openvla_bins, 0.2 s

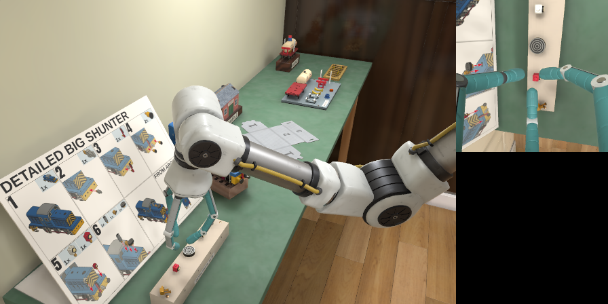R -95 173 813, -16 79 59, 59 55 -59, 22, tips 0 -17 199, 15 9 200, -15 9 199. Base. Camera 676, 1 -86 -51

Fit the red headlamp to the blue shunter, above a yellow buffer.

124 148 134 113 137 117 33 128 128 128 128 128 128 128 128 128 128 128 128
